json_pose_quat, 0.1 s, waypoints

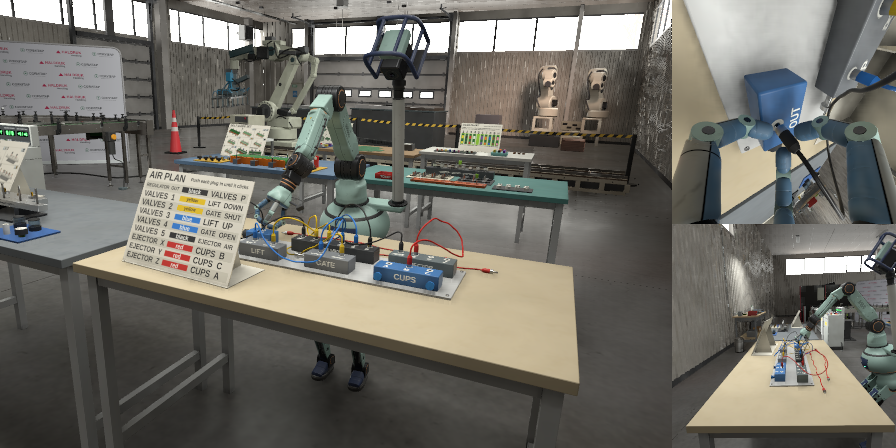R 581 -63 70, 52 -28 -81, 69 -42 59, 26, tips 0 -22 133, 18 10 132, -18 10 132. Base. Camera 1961 836 510, -88 -40 -25, -42 91 3
{"arm": {"position": [0.581, -0.063, 0.070], "rotation": [0.264, 0.828, 0.468, 0.164], "gripper": 0.026, "thumb": [0.000, -0.022, 0.133], "index": [0.018, 0.010, 0.132], "middle": [-0.018, 0.010, 0.132]}, "base": [0.000, 0.000, 0.000]}

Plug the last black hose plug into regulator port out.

{"arm": {"position": [0.580, -0.063, 0.072], "rotation": [0.145, 0.859, 0.483, 0.091], "thumb": [0.000, -0.022, 0.134], "index": [0.017, 0.010, 0.132], "middle": [-0.018, 0.011, 0.133]}}
